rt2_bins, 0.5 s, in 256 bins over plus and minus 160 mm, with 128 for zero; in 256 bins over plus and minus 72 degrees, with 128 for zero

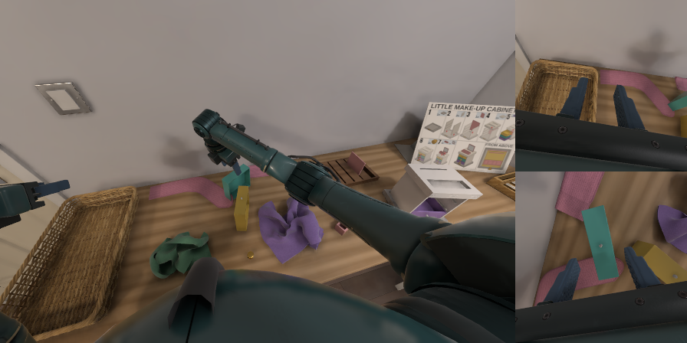R 585 -48 158, 17 -23 -96, -84 -55 -2, 63. L 466 355 301, 83 -8 -55, -10 -100 0, 38. Base. Head -15 44. Camera 109 -21 586, 69 -19 -70, -26 -97 0

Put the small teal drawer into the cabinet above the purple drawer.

0 130 126 117 128 128 128 109 128 128 128 128 128 128 168 128 128 128 128 128
